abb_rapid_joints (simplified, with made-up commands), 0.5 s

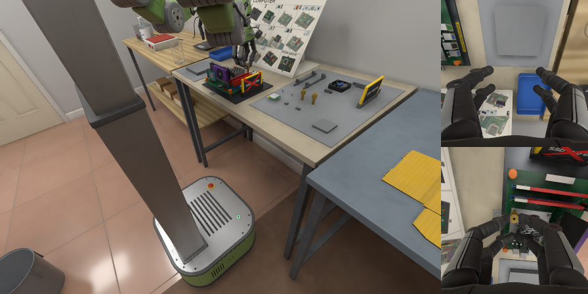R joints -41 13 25 66 132 131 -13, 439 118 873, 0 0 -100, -99 -12 0, 9, tips 18 -13 146, 18 13 146, -18 6 143, -18 -5 143. L joints 27 0 39 79 105 165 -14, 456 392 943, 0 0 -100, 3 100 0, 72, tips 18 44 147, 18 -44 147, -18 -44 147, -18 44 147. Torso joints 772. Base. Camera -134 -555 1193, 37 65 -66, 80 -58 -13
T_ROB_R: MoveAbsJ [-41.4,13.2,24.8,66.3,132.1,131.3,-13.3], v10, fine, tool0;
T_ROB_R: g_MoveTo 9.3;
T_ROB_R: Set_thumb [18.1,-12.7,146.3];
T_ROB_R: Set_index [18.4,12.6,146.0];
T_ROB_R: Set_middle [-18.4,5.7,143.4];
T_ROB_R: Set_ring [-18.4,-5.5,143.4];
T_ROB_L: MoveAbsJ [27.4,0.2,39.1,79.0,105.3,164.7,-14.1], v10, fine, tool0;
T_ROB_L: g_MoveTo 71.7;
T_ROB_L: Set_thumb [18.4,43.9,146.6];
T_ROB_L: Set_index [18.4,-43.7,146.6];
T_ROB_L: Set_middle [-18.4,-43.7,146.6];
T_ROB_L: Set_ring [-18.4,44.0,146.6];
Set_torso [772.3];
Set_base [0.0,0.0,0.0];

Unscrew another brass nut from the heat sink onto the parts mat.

T_ROB_R: MoveAbsJ [-41.2,5.1,35.6,63.2,132.6,130.9,-81.3], v100, fine, tool0;
T_ROB_R: g_MoveTo 0.0;
T_ROB_R: Set_thumb [18.1,0.3,140.7];
T_ROB_R: Set_index [18.4,-6.0,137.7];
T_ROB_R: Set_middle [-18.4,-5.8,138.0];
T_ROB_R: Set_ring [-18.4,5.7,137.9];
T_ROB_L: MoveAbsJ [27.4,0.3,39.0,79.0,105.3,164.6,-14.0], v10, fine, tool0;
T_ROB_L: Set_thumb [18.4,44.2,146.6];
T_ROB_L: Set_index [18.4,-43.5,146.6];
T_ROB_L: Set_middle [-18.4,-43.5,146.6];
T_ROB_L: Set_ring [-18.4,44.2,146.1];
Set_base [-0.1,-0.1,0.0];
